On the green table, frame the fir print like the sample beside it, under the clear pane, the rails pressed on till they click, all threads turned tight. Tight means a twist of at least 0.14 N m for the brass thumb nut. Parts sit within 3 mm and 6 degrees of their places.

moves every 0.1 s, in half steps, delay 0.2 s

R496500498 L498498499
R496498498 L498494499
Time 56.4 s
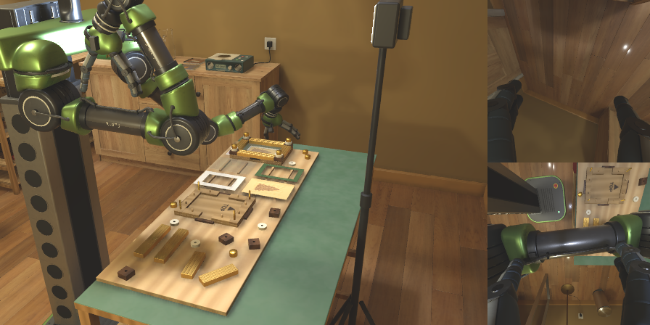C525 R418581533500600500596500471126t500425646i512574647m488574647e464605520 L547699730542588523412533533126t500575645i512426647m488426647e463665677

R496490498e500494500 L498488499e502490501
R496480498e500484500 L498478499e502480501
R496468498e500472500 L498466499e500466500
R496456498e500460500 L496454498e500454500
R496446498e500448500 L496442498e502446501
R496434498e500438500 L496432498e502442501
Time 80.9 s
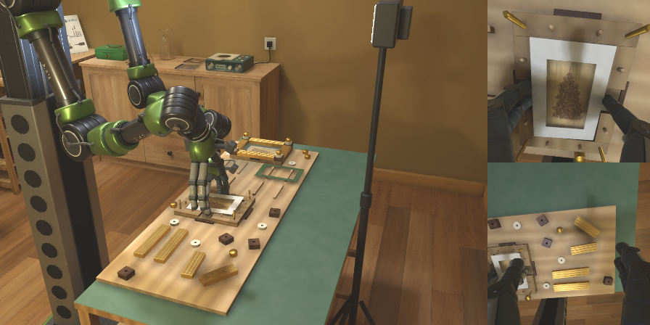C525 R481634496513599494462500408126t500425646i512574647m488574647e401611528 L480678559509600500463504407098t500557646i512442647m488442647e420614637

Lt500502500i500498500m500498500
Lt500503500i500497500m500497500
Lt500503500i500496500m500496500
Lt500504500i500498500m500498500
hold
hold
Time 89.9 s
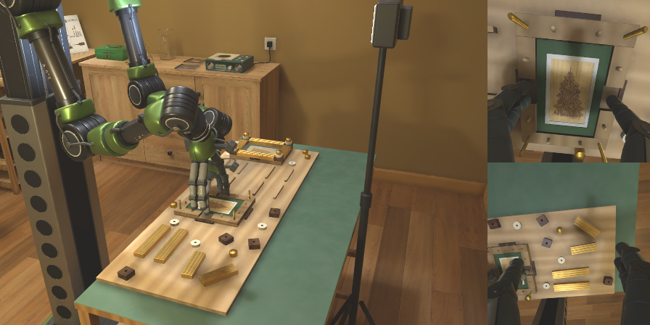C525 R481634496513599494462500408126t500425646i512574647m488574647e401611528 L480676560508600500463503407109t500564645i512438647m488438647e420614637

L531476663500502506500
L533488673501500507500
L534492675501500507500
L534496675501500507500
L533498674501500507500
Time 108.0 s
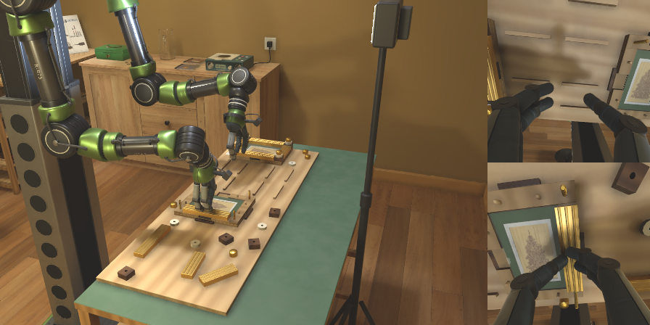C525 R474674545501600500461501408002t500490646i512504647m488514647e383616544 L497658604501600500462500407042t500530645i512470646m488471646e423615646

R494542493
Rt500508498
hold
hold
R493518491i500495499m500499500
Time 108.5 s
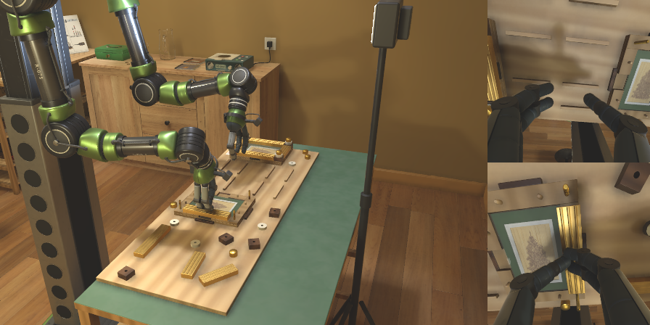C525 R474674546501600501461501408000t500494643i512501644m488505644e382616544 L497658604501600500462500407042t500530645i512470646m488471646e423615646

R491496490t500504500i500499500m500501501
R493474486t500491502i500512502m500511502
R492456479497504501500t500477502i500524502m500523502
R492448457498520499500t500477502i500525502m500522502
R489454433498544499500i500518501
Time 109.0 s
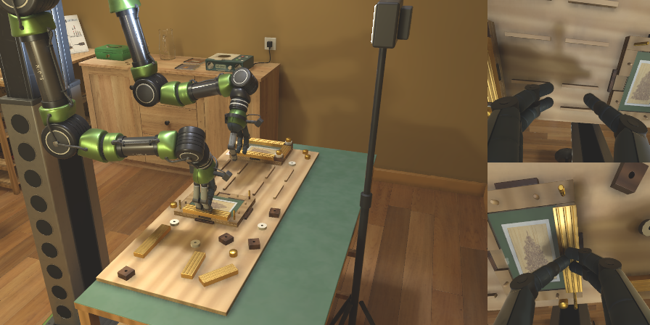C525 R474673544500600500460500408001t500490644i512507645m488510645e382616544 L498658603500600500462500407042t500530645i512470646m488471646e423615646

R488472406500574500500
R488486389500600500500
R489498372500616500500
R489506361500624500500
R488510358498626499500
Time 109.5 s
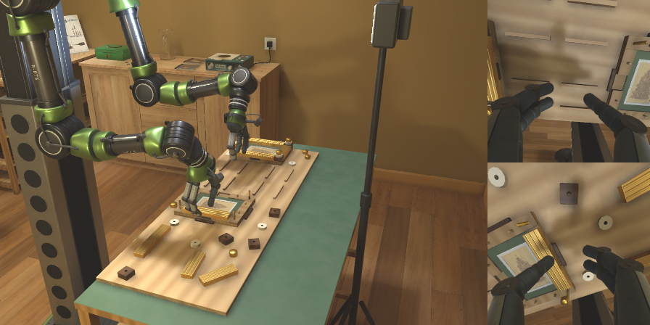C525 R472666530500600500428500431041t500471646i512528647m488528647e378616544 L497658603500600500462500407042t500530645i512470646m488471646e422615646

R489512363498626499500
R489516376498618499500
R490522391496604498500 L497500501
R492530412496574498500
R494536432
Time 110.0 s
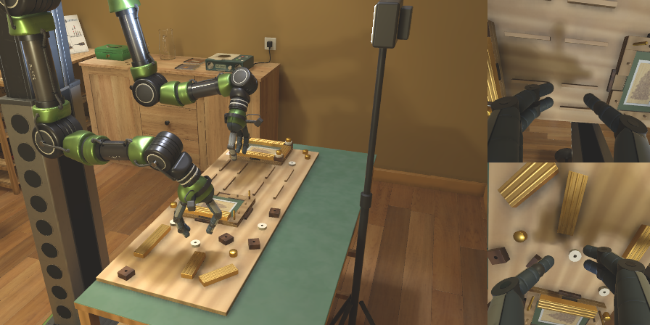C525 R470669504499600501400499505041t500470646i512529647m488529647e376616544 L498658603500600500462500407042t500530645i512470646m488471646e423615646

R496530457
hold
hold
hold
hold
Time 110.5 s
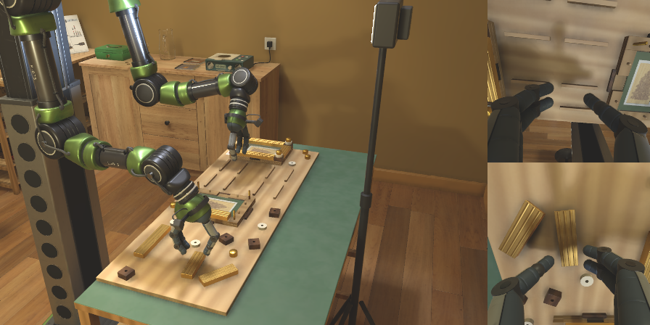C525 R469674493500600500405500530041t500470646i512529647m488529647e378616543 L498658603500600500462500407042t500530645i512470646m488471646e422615646

R499514502500502500500
R499528502
R499538502
R499538502t500504500i500495500m500495500
R499528502t500505500i500494500
Rt500505500i500494500m500495500
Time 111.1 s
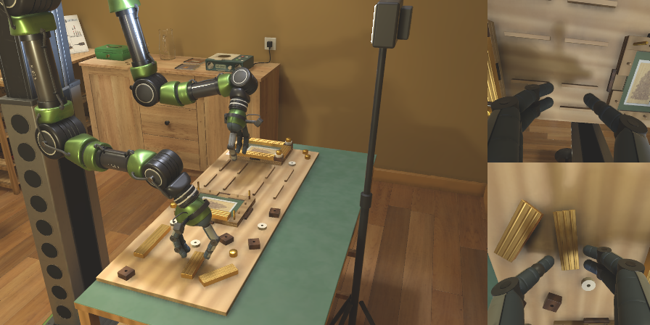C525 R469677493500600500405500531041t500470646i512529647m488529647e379616543 L498658603500600500462500407042t500530645i512470646m488471646e422615646

Rt500505500i500494500m500495500
Rt500505500i500494500m500495500
Rt500505500m500495500
Rt500500499i500493499m500499500
Rt500502499i500497499m500498499
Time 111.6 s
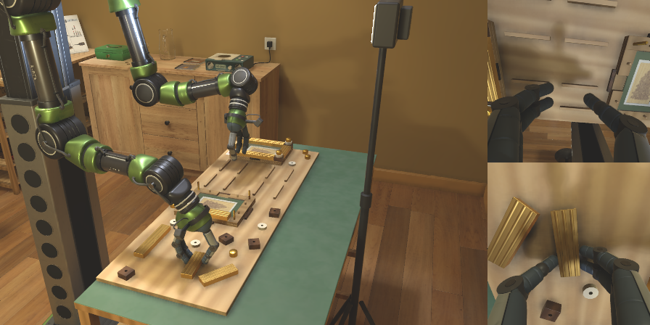C525 R469681493500600500405500531029t500477646i512523647m488522647e379616542 L497658603500600500462500407042t500530645i512470646m488471646e422615646

Rt500506498i500494498m500495498
Rt500511497i500491497m500492497
R499498502t500512496i500489497m500490497
R498480510
R496460520501496498500
